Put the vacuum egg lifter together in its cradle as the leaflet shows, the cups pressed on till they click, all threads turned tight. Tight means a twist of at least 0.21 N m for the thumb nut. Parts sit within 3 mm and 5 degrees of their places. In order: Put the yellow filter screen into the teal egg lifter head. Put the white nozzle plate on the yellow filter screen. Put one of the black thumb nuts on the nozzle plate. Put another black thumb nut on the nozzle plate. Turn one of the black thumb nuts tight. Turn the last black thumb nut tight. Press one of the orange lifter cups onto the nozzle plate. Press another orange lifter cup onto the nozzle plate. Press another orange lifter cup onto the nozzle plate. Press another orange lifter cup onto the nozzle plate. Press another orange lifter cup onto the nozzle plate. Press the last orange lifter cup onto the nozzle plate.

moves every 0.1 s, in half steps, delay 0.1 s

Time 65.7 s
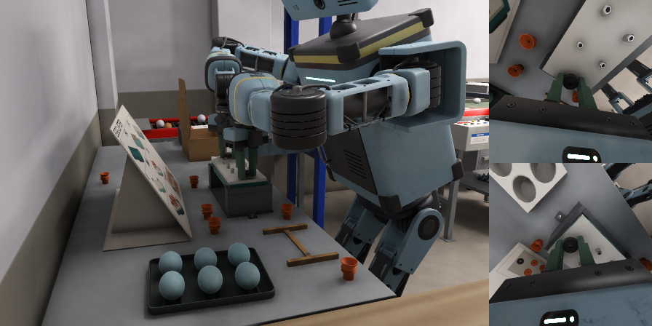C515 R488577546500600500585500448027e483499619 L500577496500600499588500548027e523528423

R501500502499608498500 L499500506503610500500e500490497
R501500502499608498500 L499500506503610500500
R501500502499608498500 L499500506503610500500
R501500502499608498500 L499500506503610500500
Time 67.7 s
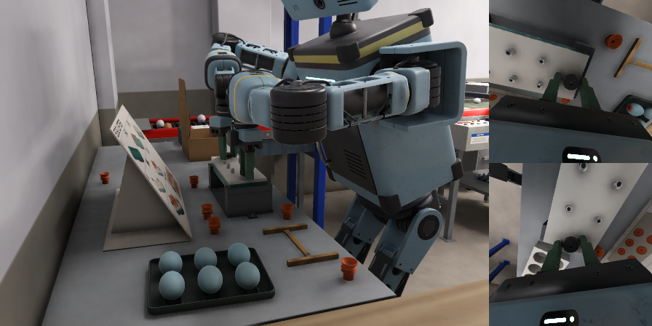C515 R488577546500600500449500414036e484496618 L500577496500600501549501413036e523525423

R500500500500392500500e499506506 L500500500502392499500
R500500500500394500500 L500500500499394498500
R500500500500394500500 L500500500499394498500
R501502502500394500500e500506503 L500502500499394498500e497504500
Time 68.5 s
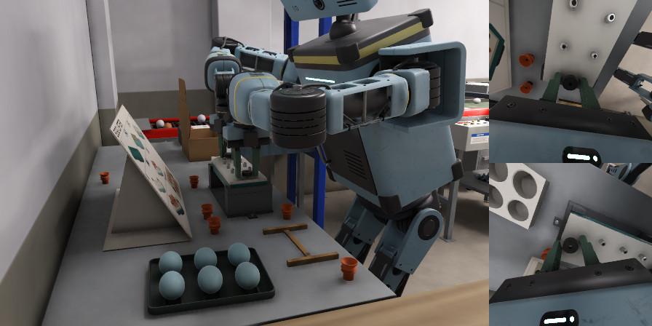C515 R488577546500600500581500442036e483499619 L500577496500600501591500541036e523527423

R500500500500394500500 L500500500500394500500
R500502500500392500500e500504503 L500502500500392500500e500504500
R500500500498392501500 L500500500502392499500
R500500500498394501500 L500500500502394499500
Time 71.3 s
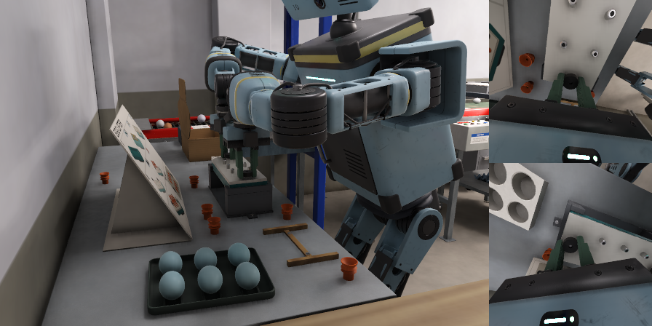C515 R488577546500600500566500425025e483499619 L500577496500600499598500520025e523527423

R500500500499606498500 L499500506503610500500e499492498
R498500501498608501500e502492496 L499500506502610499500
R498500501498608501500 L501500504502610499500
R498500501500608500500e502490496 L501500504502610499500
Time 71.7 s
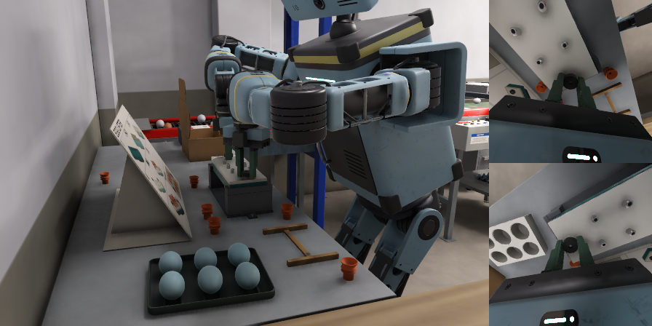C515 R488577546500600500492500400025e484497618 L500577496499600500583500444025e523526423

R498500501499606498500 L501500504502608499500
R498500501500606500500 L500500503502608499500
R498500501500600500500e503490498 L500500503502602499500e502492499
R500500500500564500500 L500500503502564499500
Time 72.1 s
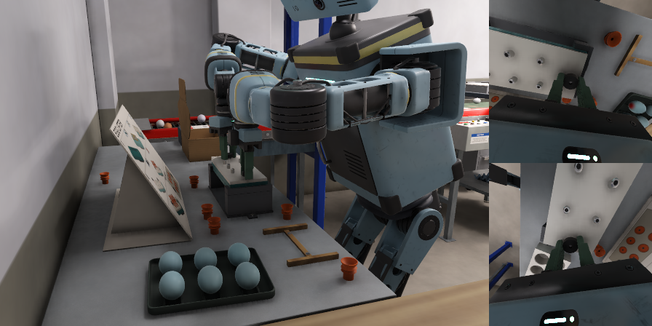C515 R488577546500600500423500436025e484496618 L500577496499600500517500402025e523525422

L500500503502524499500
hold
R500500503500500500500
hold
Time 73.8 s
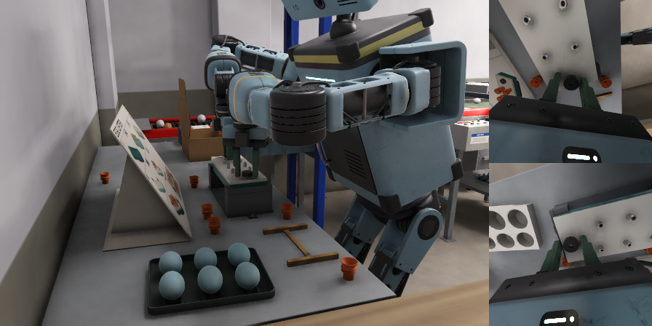C515 R488577546500600500534500406036e484497619 L500577496500600500598500483036e523526423

R500500500501394502500e500502500 L500500500502394499500e500500500
R500500500501392502500 L500500500499394498500
R500500500500394500500 L500498500499394498500
R500500500500394500500e500504503 L500500500500394500500
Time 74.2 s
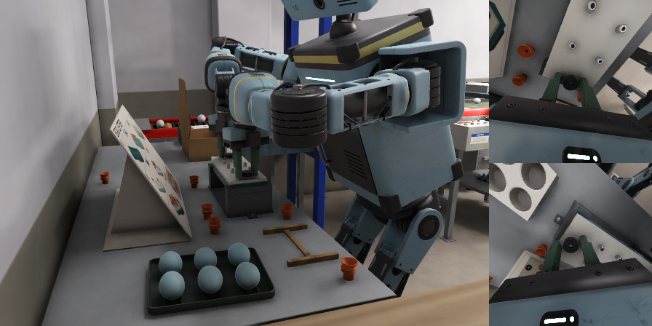C515 R488577546500600500591500459036e483499619 L500577496500600501581500558036e523527423

R500500500500392500500 L500500500500392500500
R500500500500394500500 L500500500499394498500
R500500500500394500500e500504503 L500500500499394498500e501502502
R500500500500394500500 L500500500500392500500
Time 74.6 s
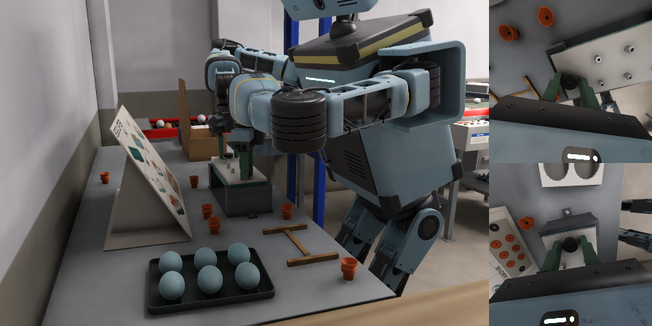C515 R488577546500600500593500536036e483501620 L500577496500600500516500599036e523529423

R500500500500394500500 L500500500500394500500
R500502500500394500500e500504503 L500502500502394499500
R500500500500392500500 L500498500500392500500
R500498500501394502464 L500500500499394498464e500502500
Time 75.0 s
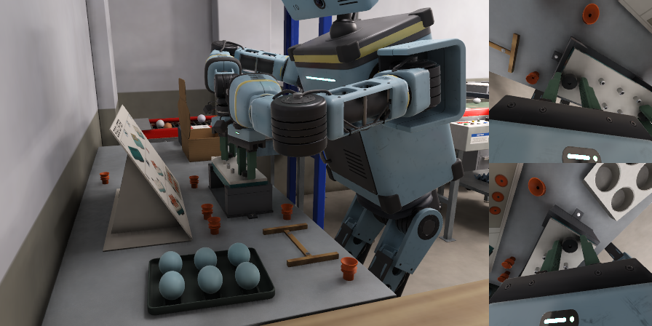C515 R488577546500600500540500592036e483502620 L500577496500600501441499581036e523531423

R500500500501392502500 L500500500500394500500
R500500500500408500500 L500500500500408500500
R501500502500482500500e500498497 L498500501500482500500
R501500502500560500500 L498500501500560500500
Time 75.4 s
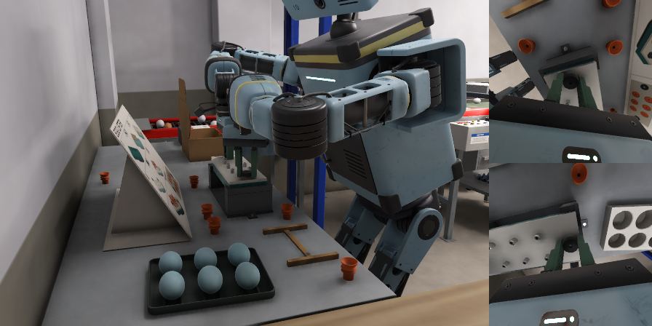C515 R488577546500600500465500594027e483502620 L500577496500600501401500516027e523532423

R501500502499598498500e500494497 L498500501501598502500e499488498
R501500502499610498500 L498500501501610502500
R500500500499608498500e500496497 L498500501501610502500
R500500500499608498500 L498500501501610502500
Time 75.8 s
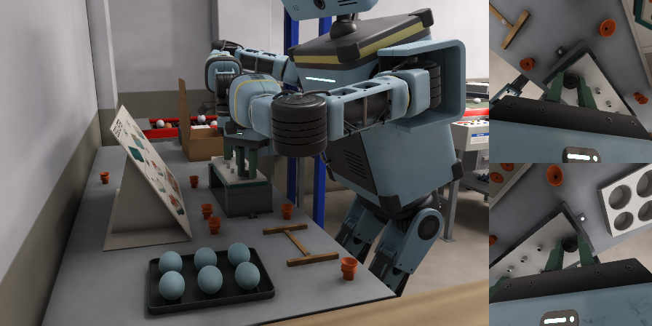C515 R488577546500600500533500594027e483501620 L500577496500600500435500576027e523530423

R501500502499610498500e502496499 L497500502501608502500
R501500502499608498500 L498500504501608502500
R501500502499606498500e502492503 L498500504501608502500
R500500500497606500500 L498500504503610500500
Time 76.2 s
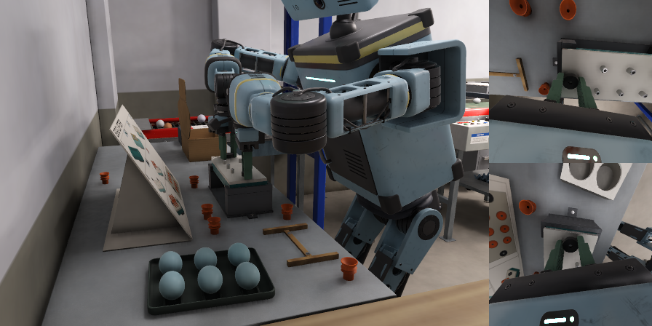C515 R488577546500600501586500551027e483501620 L500577496500600500498500600027e523529423

R500500500499606498500e502492499 L498500504503610500500
R500500500500608500500 L498500504503610500500
R500500500500608500500 L498500504503610500500e500490497
R500500500500606500500 L498500504503608500500
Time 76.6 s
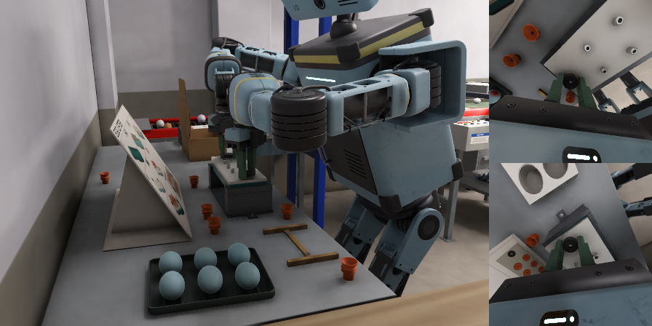C515 R488577546500600500596500473027e483499619 L500577496500600499571500571027e523528423

R500500500500606500500e500494497 L499500506503608500500
R500500500498606501500 L499500506503608500500
R500500500498608501500e502492499 L499500506504610499500
R500500500500608500500 L499500506503610498500
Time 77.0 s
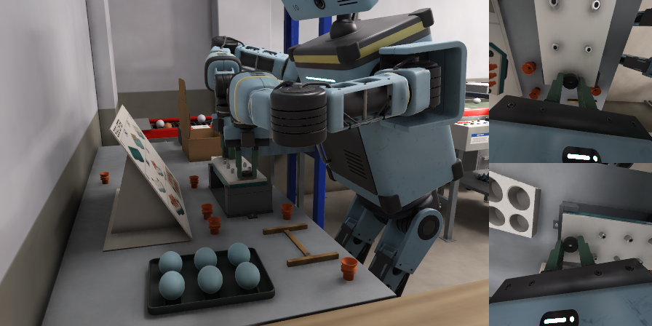C515 R488577546500600500549500413027e483498619 L500577496499600499600501500027e523527423

R500500500499606498500e502492499 L499500506502610499500e500492500
R500500500499606498500 L501500504502610499500
R500500500497608500500 L501500504502610499500
R500500500498608501500e502492499 L501500504503608500500
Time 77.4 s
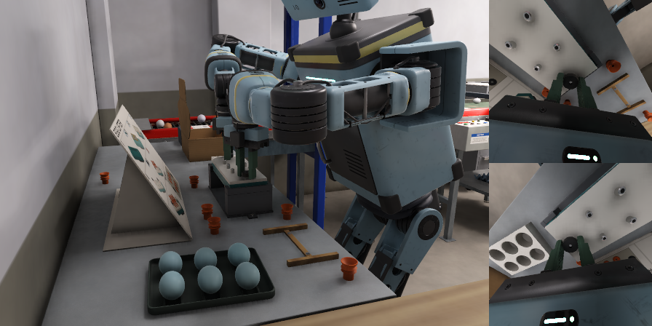C515 R488577546500600500473500404027e484497618 L500577496500600500570500428027e523525422

R500500500500608500500 L500500503503610500500e499492498
R500500500498600501500 L500500503503602500500
R498500501498564501500 L500500503503566500500
hold
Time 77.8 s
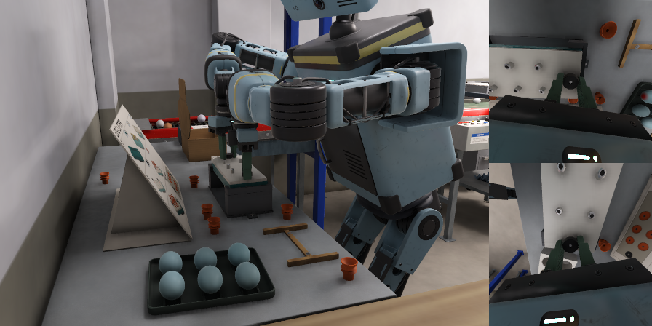C515 R488577546500600500413500451027e484495618 L500577496500600500500500400027e523524422

L500500503503504500500
hold
R500500500498500501510 L500500503503500500510
R500500500498500501509 L500500503503500500509
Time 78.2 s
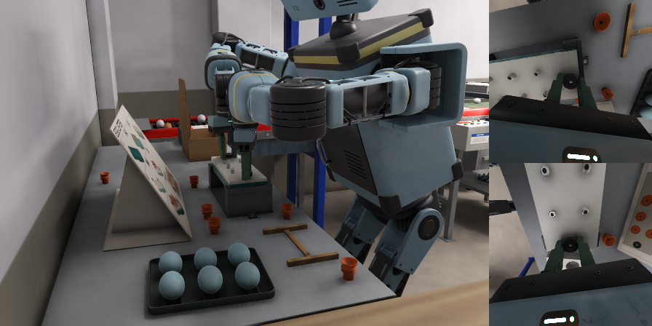C515 R488577546500600500408501460026e484495618 L500577496500600500489500401032e523524423

R500500500498492501500 L501500502500492500500
R500500500498452501500e501498502 L502500499500452500500
R498500501498412501500 L500500500500412500500
R498500501500394500500 L500500500502394499500
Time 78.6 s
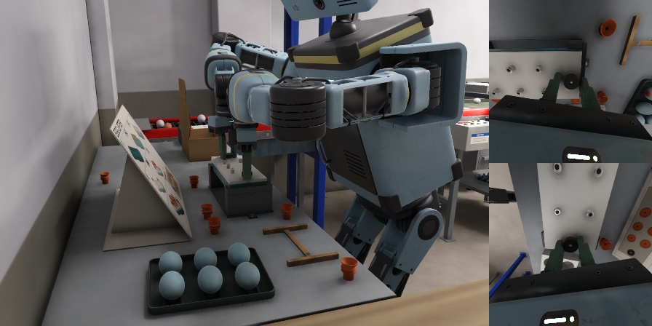C515 R488577546500600500420500440032e484495618 L500577496500600500512501401036e523524423

R501500502500390500500e499508506 L500500500502390499500
R500500500500390500500 L500500500499390498500
R500500500500388503500 L500500500499388498500
R500502500500390500500e498506501 L500502500499390498500e498502501
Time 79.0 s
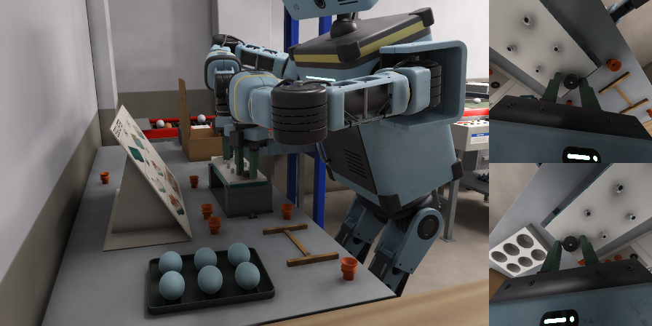C515 R488577546500600500499500400036e484498619 L500577496500600501586500449036e523526423

R500500500500390500500 L500500500500390500500
R500500500500390500500 L500498500500390500500
R502500499500388500500e498506501 L500500500499388498500
R500498500500390500500 L500500500499390498500e498502501
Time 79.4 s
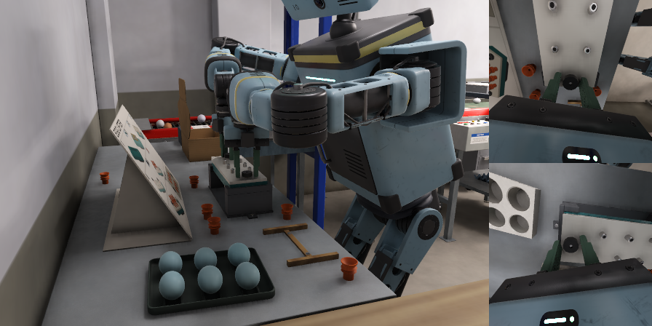C515 R488577546500600500573500432036e483499619 L500577496500600501596500529036e523527423

R500500500500392500500 L500500500500392500500
R500498500498390501500 L500498500500390500500
R500502500500390500500e499504506 L500502500500390497500
R500500500500390500500 L498498501499390498500
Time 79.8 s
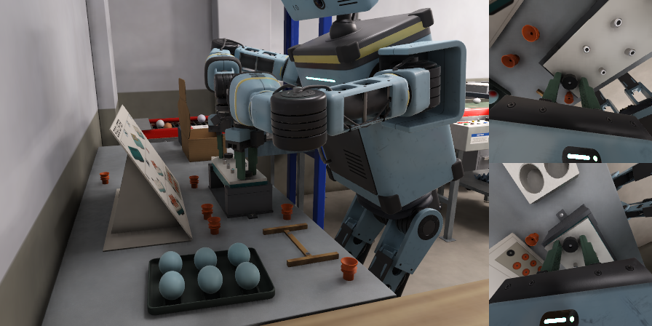C515 R488577546500600500600500496036e483500620 L500577496500600501554499584036e523528423

R500500500501390502500 L500500500500390500500e500502500
R500500500500388500500 L500500500500388500500
R500498500500390500464e500504500 L500500500500390500464
R500500500500390500500 L500500500500390500500
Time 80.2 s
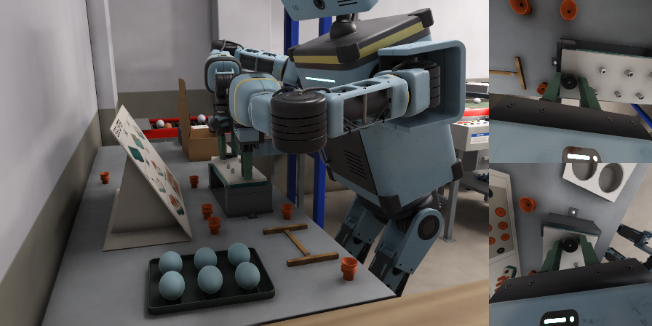C515 R488577546500600500564500577035e483501620 L500577496500600501466499594035e523530423

R500500500500404500500e500500500 L500500500500404500500
R501502502500482500500 L500500503502482499500
R500502500500562500500 L500500503500562500500
R500502500500602500500e500494497 L498500501501604502500e499488498
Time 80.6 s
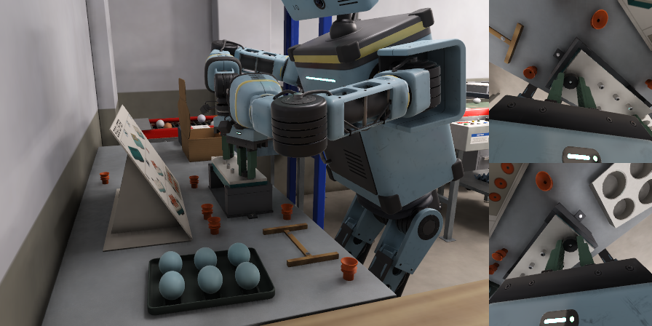C515 R488577546500600500550500587025e483502620 L500577496500600500449500586025e523530423

R500502500500612500500 L497500502501612502500
R500502500499612498500e502492499 L497500502501614502500
R500502500499612498500 L498500504501614502500
R500502500500610500500 L498500504501612502500
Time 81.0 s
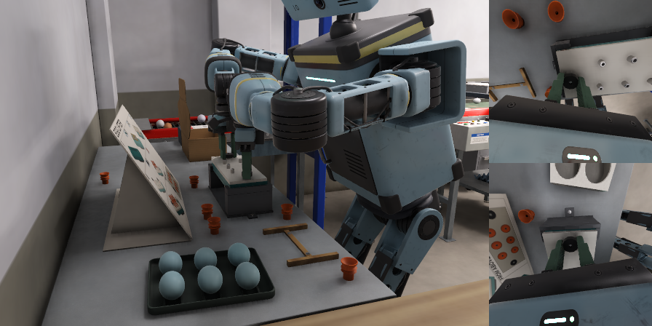C515 R488577546500600500595500532025e483500620 L500577496500600500519500598025e523529423

R500502500499610498500e500498497 L498500504503612500500
R500502500499610498500 L498500504503614500500
R500502500500610500500e502492499 L498500504503614500500e500490500
R500502500498612501500 L498500504503614500500
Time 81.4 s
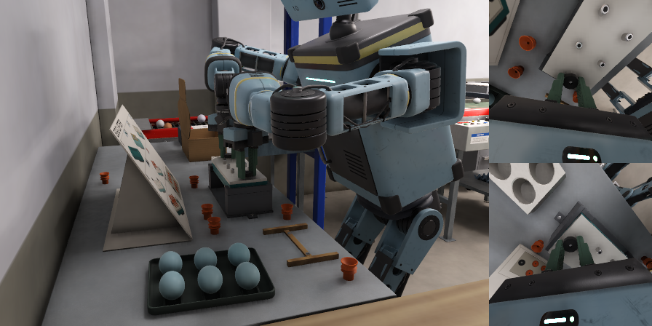C515 R488577546500600500588500453025e483499619 L500577496500600500585500553025e523528423

R500502500497610500500e503490500 L498500504503612500500
R500502500497610500500 L498500504503612500500
R500502500499610498500 L498500504503612500500
R500502500497612500500 L498500504503614500500e502492499
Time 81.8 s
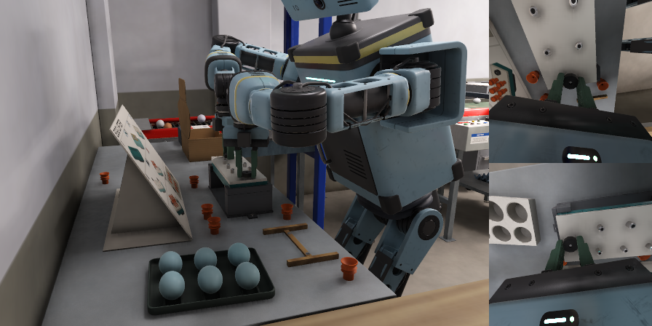C515 R488577546500600500516500401025e484497619 L500577496500600500594500465025e523526423

R500502500498610501500 L500500503503614500500
R500502500498610501500e502490499 L500500503502612499500
R498502501497610500500 L500500503502612499500
R498502501498612501500 L500500503501614502500
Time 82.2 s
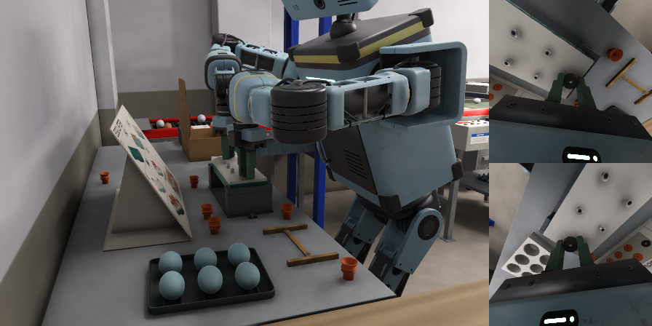C515 R488577546500600500438501421025e484496618 L500577496500600500538500407025e523525422

R498502501498602501500e502492499 L500500503501604502500e500492500
R498502501498564501500 L500500503501566502500
R500502503498524501500
hold
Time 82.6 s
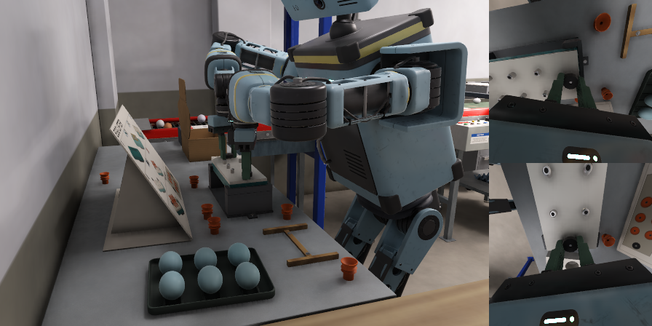C515 R488577546501600500409501459025e484495618 L500577496500600500489500401025e523524423

R500502503500500500500
hold
hold
R498502501500498500511 L500500503502500499511
R500502503500490500500 L500500503502492499500
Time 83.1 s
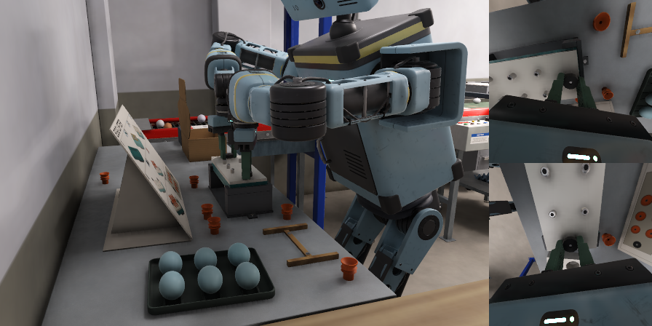C515 R488577546501600500408500460026e484495618 L500577496500600500489500401026e523524423

R500500500498454501500 L498500501501454502500
R500500500498416501500 L500500500501414502500
R500500500501398502500e499502498 L502500499500396500500
R500500500501394502500 L500500500499394498500e500500500
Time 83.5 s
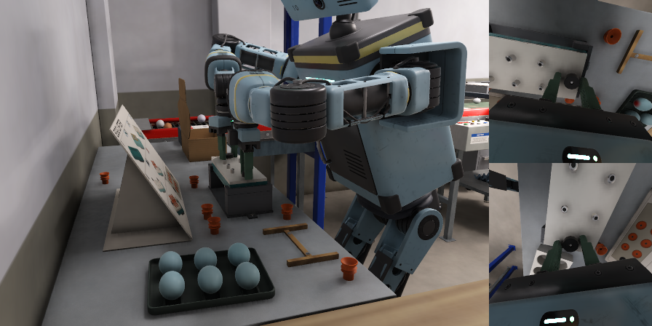C515 R488577546500600499432500426036e484496619 L500577496500600501530501405036e523525423

R500498500500392500500 L500500500499392498500
R500500500500392500500 L500500500500392500500
R500502500500394500500 L500502500500394500500
R500500500500392500500e500504500 L499500498500394500500e500502500
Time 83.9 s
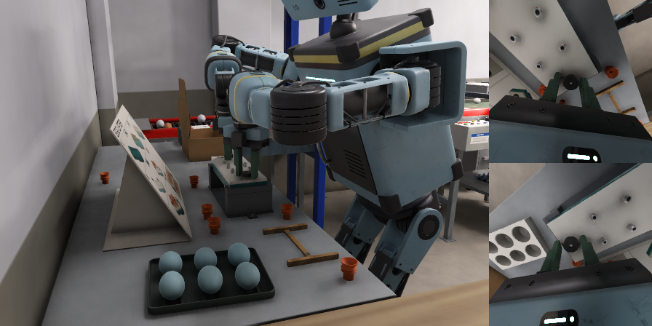C515 R488577546500600500516500401036e484498619 L500577496500600501593501464036e523526423

R500500500501394502500 L500500500500394500500
R500500500501394502500 L500500500500392497500
R502500499500394500500e499506498 L500500500500394497500
R500500500500392500500 L500500500500394500500
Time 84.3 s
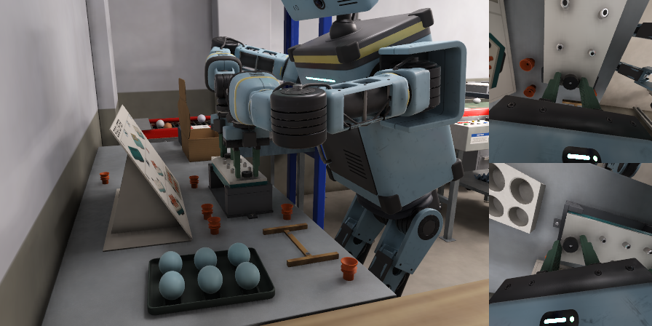C515 R488577546500600500575500433036e483499619 L500577496500600501595499532036e523527423

R500498500500392500500 L500500500500394500500e500500500
R500500500500392500500 L500500500499392498500
R500500500500394500500e500502500 L500500500499392498500
R498500501500394500500 L500500500500392500500
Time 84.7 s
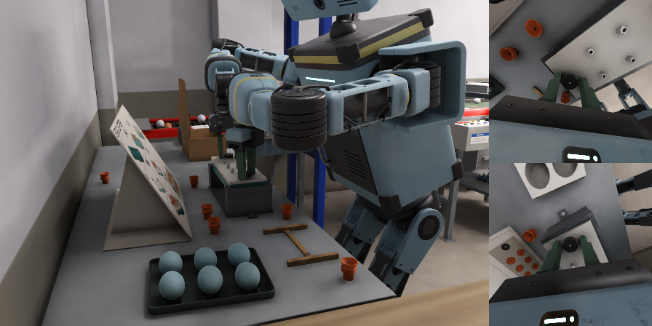C515 R488577546500600500599500516036e483500620 L500577496500600501536499593036e523528423

R500500500500392500500 L500500500500392500500
R500502500500392500500e500504503 L500500500500394500500
R500500500500394500500 L500500500500394500500
R500498500500394500464 L500500500500394500464e500502500
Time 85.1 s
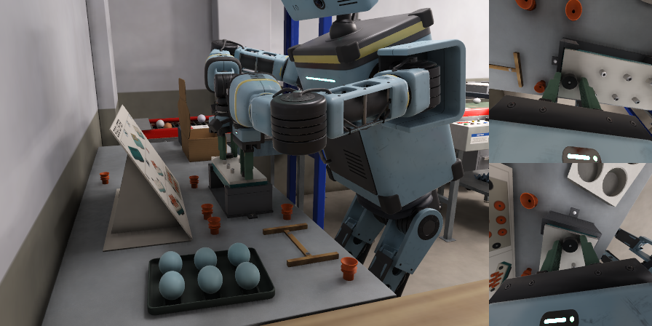C515 R488577546500600500558500582036e483501620 L500577496499600501458499591036e523530423

R500500500500392500500 L500500500500392497500
R500500500500408500500e500502503 L500498500500408497500
R501500502500482500500 L498498501500482500500
R501502502500560500500 L498498501501560502500
